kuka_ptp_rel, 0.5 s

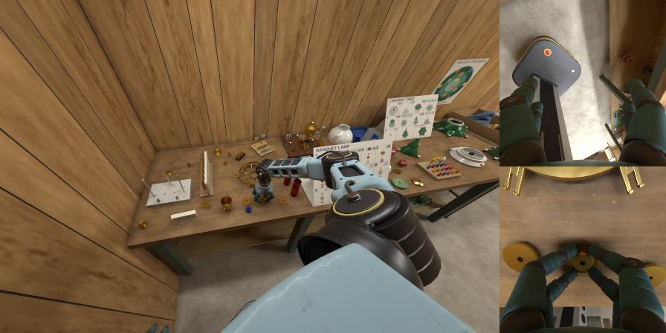R joints 40 60 -72 71 -106 57 -47, 433 -434 778, 0 0 -100, -51 -86 0, 13, tips 19 -14 131, 19 15 131, -19 16 131, -19 -16 131. L joints -42 12 0 132 -150 81 -40, 239 172 837, 11 -37 -92, 67 -65 35, 112, tips 19 66 131, 19 -66 131, -19 -66 131, -19 66 131. Torso joints 800. Base. Head -42 45. Camera 112 -55 1503, 53 -47 -71, -67 -74 0

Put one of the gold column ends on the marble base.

R: PTP_REL {A1 3.28, A2 9.05, A3 2.50, A4 12.10, A5 1.71, A6 7.09, A7 3.90}
R: GRIP(0.0)
R: SET_index({index_x 0.0, index_y -1.0, index_z -0.5})
R: SET_middle({middle_x 0.0, middle_y -1.5, middle_z -0.5})
R: SET_ring({ring_x 0.0, ring_y 1.5, ring_z -0.5})
L: PTP_REL {A1 -0.12, A2 0.01, A3 0.05, A4 0.03, A5 0.04, A6 -0.09, A7 -0.06}
